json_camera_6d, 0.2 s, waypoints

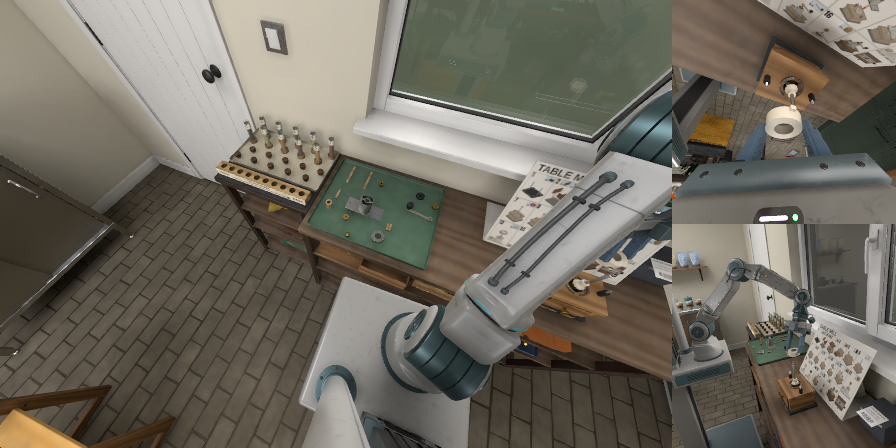R 689 76 549, 5 83 55, 99 -11 7, 51. Base. Camera 754, 0 -50 -87
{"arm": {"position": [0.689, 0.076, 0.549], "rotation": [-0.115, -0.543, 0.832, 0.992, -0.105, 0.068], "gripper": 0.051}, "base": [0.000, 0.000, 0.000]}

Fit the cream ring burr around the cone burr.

{"arm": {"position": [0.697, 0.078, 0.549], "rotation": [-0.110, -0.544, 0.832, 0.993, -0.098, 0.067], "gripper": 0.041}, "base": [0.000, 0.000, 0.000]}
